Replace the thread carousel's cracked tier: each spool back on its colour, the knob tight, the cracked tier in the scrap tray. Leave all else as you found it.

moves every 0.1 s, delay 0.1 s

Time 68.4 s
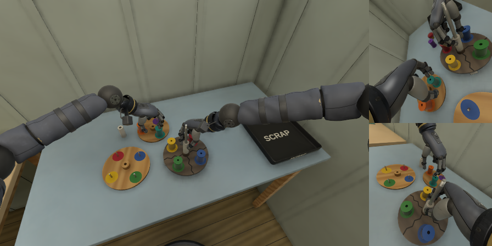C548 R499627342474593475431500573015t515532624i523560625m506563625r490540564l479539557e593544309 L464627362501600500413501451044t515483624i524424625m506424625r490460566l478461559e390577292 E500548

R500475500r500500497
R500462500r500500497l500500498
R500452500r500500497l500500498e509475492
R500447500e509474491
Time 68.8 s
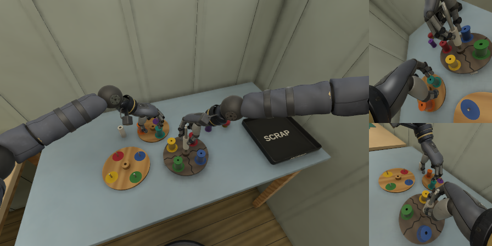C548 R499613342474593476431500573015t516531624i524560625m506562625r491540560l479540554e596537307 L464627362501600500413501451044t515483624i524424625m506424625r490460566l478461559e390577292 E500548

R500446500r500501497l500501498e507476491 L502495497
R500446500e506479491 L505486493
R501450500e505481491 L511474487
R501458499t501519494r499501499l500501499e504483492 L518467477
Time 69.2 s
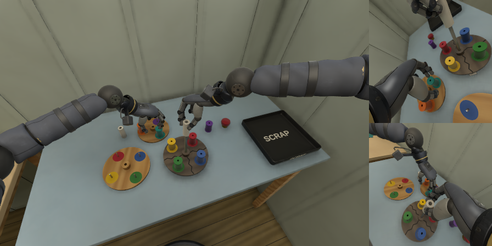C548 R499593342474593476431500573015t516531624i524560625m506562625r491541557l479541552e599528303 L465623360501600500413500451044t515483624i524424625m506424625r490460566l478461559e389575292 E500548

R508475501 L524464470
R519497505 L526464467
R529518509r500502499 L527466467
R535532511 L527466467
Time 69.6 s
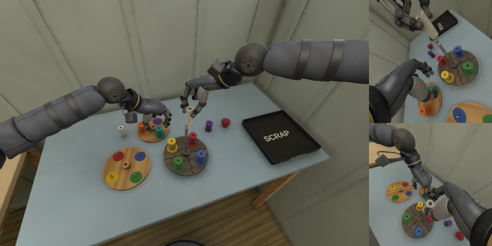C548 R506587344474593475431500573015t516531624i524560625m506562625r490542556l478541551e605529300 L477607346501600501413501451044t515483624i524424625m506424625r490460566l478461559e388570293 E500548

R537537511 L527466467
R537538510 L526466467
R537538510e514522490 L523476470
R537538511 L520494475e510495509
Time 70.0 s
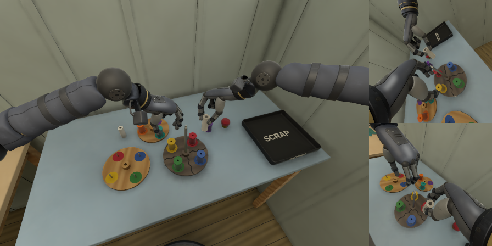C548 R520601348474593475431500573015t516532624i524560625m506562625r490543556l478541551e612540295 L486594333500600501413501451044t515483624i524424625m506424625r490460566l478461559e392566298 E500548

R536538511 L513517483
R536538511t500519493i498491497 L507537492
R533541509 L502551497
R526545508t500520493i498490497 L500554499
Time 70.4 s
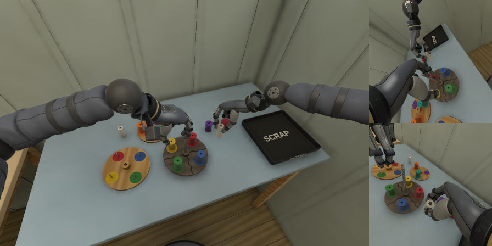C548 R535618353474593475431500573015t516532624i523560625m506562625r490543556l478541551e616551292 L491604327500600500413500451044t515483624i524424625m506424625r490460566l478461559e393572297 E500548

R517545505t501521493m500489495 L499555500
R509541502 L499554500
R503531501 L499548500
R500519500e495508504 L500537499500500500500
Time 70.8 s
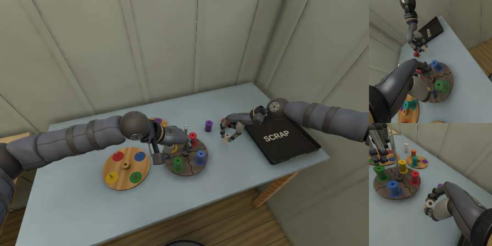C548 R542636355474593475431500573015t515532624i523560625m507562625r490543556l478541551e615561292 L491627327500600500413500451044t515483624i524424625m506424625r490460566l478461559e393583292 E500548

R499508500 L500524499
R500502500 L500510500
hold
hold
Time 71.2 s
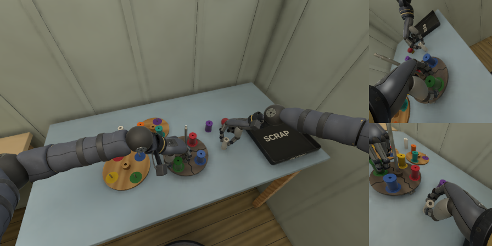C548 R542640355474593475431500573015t515531624i523560625m507562625r490543556l478541551e614562292 L491636327500600500413500451044t515483624i524424625m506424625r490460566l478461559e394586290 E500548

hold
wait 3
Rt500511497i499495498m500494498 L500499500t500495500i499504500m500505500
Rt501500500i500499500m500499500
Rt500499500i500502500m500502500 Lt500495500i500504500m500505500
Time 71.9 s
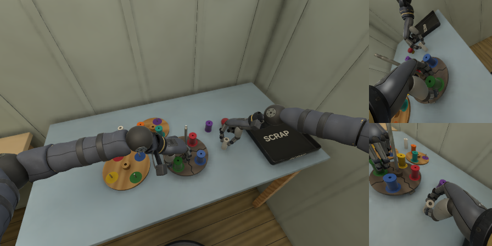C548 R542639355474593475431500573016t515530625i523560625m507563626r490543556l478541551e614562292 L491635327500600500413500451037t515480624i523427625m506428625r490460566l478461559e394585291 E500548

Rt500498500i500503500m500503500 Lt500496500i500504500m500505500
Rt500497500i500504500m500504500 Lt500496500i500504500m500505500
Rt500493500i500509500m500507500r500499502l500499502 Lt500496500i500504500m500505500
Rt500490500i500512500m500510500r500497503l500499504 Lt500501500i500504501m500501500
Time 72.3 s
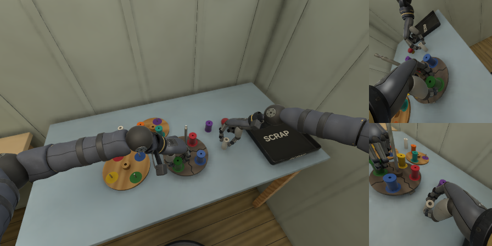C548 R542639355474593475431500573029t515524625i523568626m507569626r490542557l478541552e614562292 L491635327500600500413500451029t515476625i524433625m506432626r490460566l478461559e394585291 E500548

Rr500499505l500499503
Rr500499503l501499505 Li500505500
Rr500500502
Rr500500502l501499504 Lt500491498i500505498m500504498r500500499
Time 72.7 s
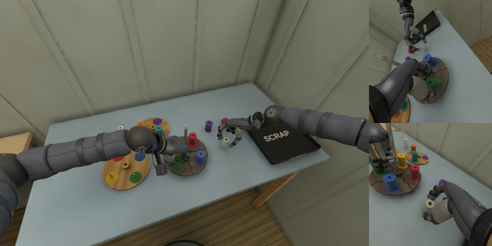C548 R542639355474593475431500573042t515518625i523575626m507575626r490541561l479540558e614562292 L491635327500600500413500451029t515478625i524436626m506433626r490460566l478461559e394585291 E500548

Rr500500502l500500502 Lt501485497i499506498m500507498r500500497l501500497
R500494500r500500502 L499496500t501488498i499504499m500505499
R500483500r500500502l500500501 L500487500t501487498i499505499m499505499r500500497e499491505
R500476500500504500500r500500502 L499477499t502486497i499507498m499507498r500500497l501500498
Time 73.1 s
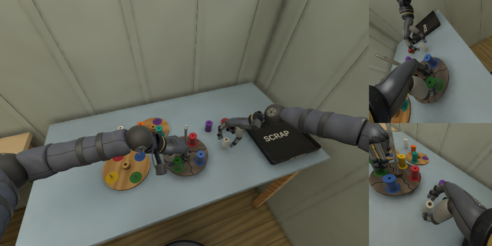C548 R542636355474593475431500573042t515518625i523575626m507575626r490541564l478539559e615560292 L491633327500600500413500451026t515476624i524435626m506433626r490460563l479461556e394584291 E500548

R500476499501510499500r500500502 L497469497t502485497i499508498m499508497l500500498
R500481498501514498500 L489472490m500508497r500500497l500500498
R500486498501517498500e504470499 L476483478t501485496l500500498
R500490499501518498500e500471501 L463496471r500499497l500499498
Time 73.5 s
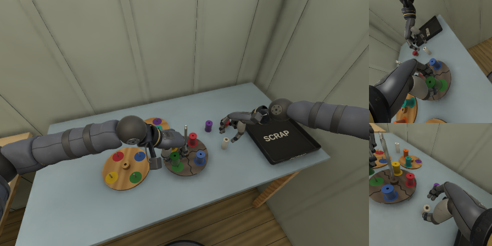C548 R542628355472594482446500584042t515518625i523575626m507576626r490541565l479539560e617550290 L486622322500600500413500451026t516476624i524436626m506434625r490460559l479460554e387578289 E500548

R499491498501518498500e500477499 L457504471t501484496i498508497l500499498
R498492498500517499500e501487498 L453508479t501485496
R500493499500514499500 L450509493t501483496i499509498m500508497r499499498l500499499
R501494501501509499500 L449508506t501481495i499510497m500509496l500499499
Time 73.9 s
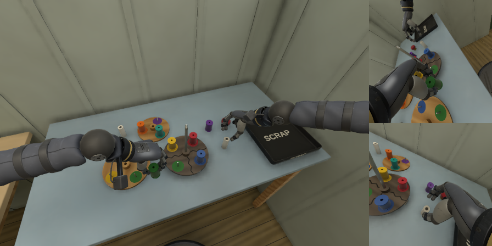C548 R542624355470595490467500595042t515518625i523575626m507576626r490541565l479539560e618543289 L467624314500600500413501451026t515475624i524436625m506434625r490459557l478459552e372571271 E500548

R501499500500504499500 L452512512t500485496i499508498m500507497r500499499
L461513513r500498499
L477512508
L491509503
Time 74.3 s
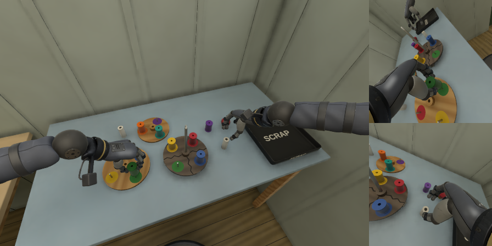C548 R542624355471595491471500596042t515518625i523575626m507576626r490541565l479539560e619543289 L451630318501600500413500451026t515476624i524436625m507434625r490457556l478458551e366566261 E500548

L499505500
hold
hold
hold
L500500500
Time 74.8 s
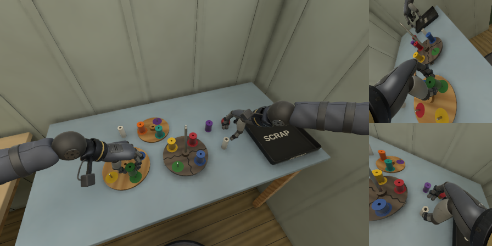C548 R542624355471595491471500596042t515518625i523575626m507576626r490541565l479539560e618543289 L450631318500600500413500451026t515476624i524436625m507434625r490457556l478458551e366566261 E500548

L501501500
L502503500500500499500t502485497
L502505500
L500506500
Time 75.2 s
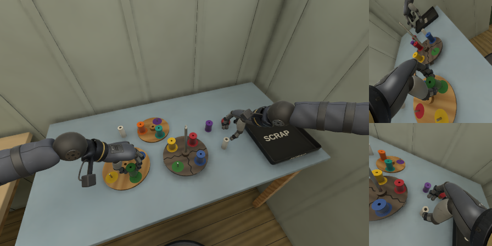C548 R542624355471595491471500596042t515518625i523575626m507576626r490541565l479539560e618544289 L451632318501600500413501451026t515476624i524436625m507434625r490457556l478458551e366567261 E500548

L500506500
R500500500 L500505500
L500505500
L500505500
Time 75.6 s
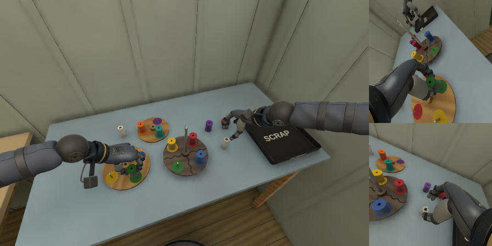C548 R542624355471595491471500596042t515518625i523575626m507576626r490541565l479539560e618544289 L451635318501600500413501451026t515476625i524436625m507434625r490457556l478458551e367568261 E500548

L500506500
L500506500
L500505500
R500500500 L500505500
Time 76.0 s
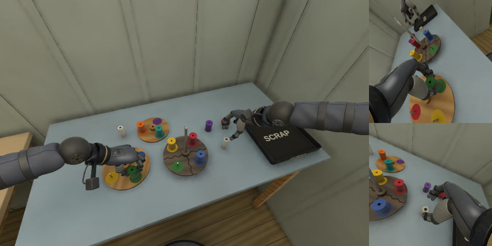C548 R542624355471595491471500596042t515518625i523575626m507576626r490541565l479539560e618544289 L451637318501600500413501451026t515476625i524436625m507434625r490457556l478458551e367569262 E500548

L500505500
L500505500
L500505500
L500505500
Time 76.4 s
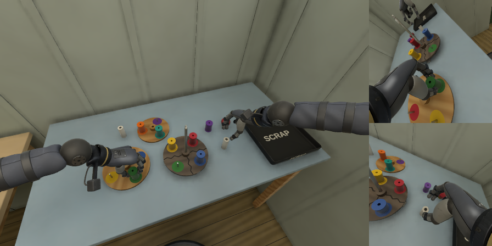C548 R542624355471595491471500596042t515518625i523575626m507576626r490541565l479539560e618544289 L451640318501600500413501451026t515476625i524436625m507434625r490457556l478458551e367570262 E500548

hold
hold
Lt502487497i499506498m499506498
Lt501495499i500502499m500502499
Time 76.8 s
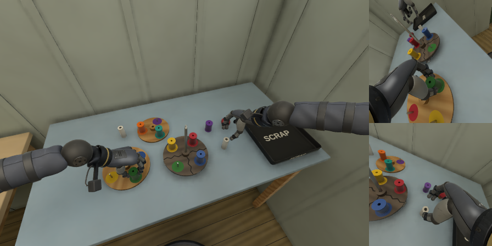C548 R542624355471595491471500596042t515518625i523575626m507576626r490541565l479539560e618544289 L451640318501600500413501451026t515476625i524436625m506434625r490457556l478458551e367570262 E500548

Lt500501500i500499500m500499500
Lt500502500i500498500m500498500
Lt500503500i500497500m500497500
Lt500504500i500496500m500496500
Lt500507500i500490500m500492500r500501502l500501501
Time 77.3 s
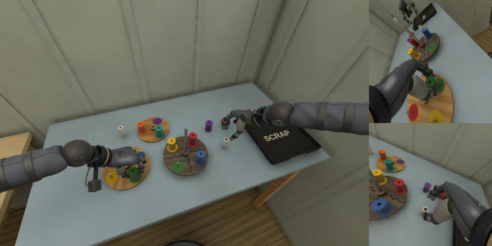C548 R542624355471595491471500596042t515518625i523575626m507576626r490541565l479539560e618544289 L451640318501600500413501451032t515479625i524433625m506431625r490457556l478458551e367570262 E500548

Lt500504500r500502506l501502505
Lr500502504l500501504
Lr500503504l500501503
L500499500r500502504l500500502
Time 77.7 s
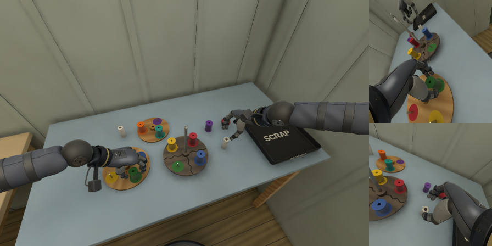C548 R542624355471595491471500596042t515518625i523575626m507576626r490541565l479539560e618544289 L451640318501600500413501451045t515483624i524424625m506424625r490459560l478460555e367570262 E500548

L501491500t500499500
L502481502l501500502
L508475512r500499502e503494511
L517475524l500500502e510499524
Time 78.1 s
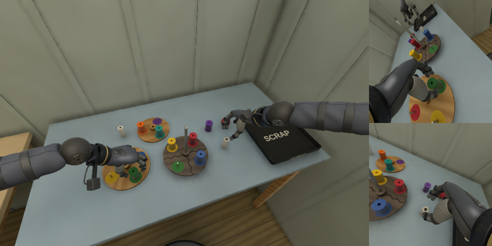C548 R542624355471595491471500596042t515518625i523575626m507576626r490541565l479539560e618543289 L451635319501600500413501450044t515483624i524424625m506424625r490461564l479460557e368568263 E500548

L525479534
L529484539
L530486541
L531485540l501501501
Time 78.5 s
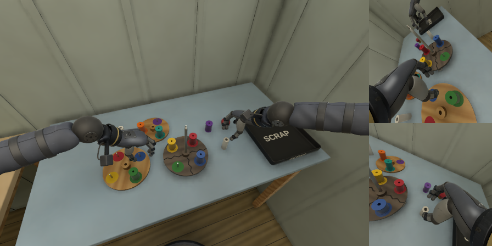C548 R542625355471595491471500596042t515518625i523575626m507576626r490541565l479539560e618544289 L462627334501600499413501451044t515483624i524424625m506424625r490460566l478460559e377572279 E500548

L535485535
L539486530500500501500
L544486523
L547486517e537496532
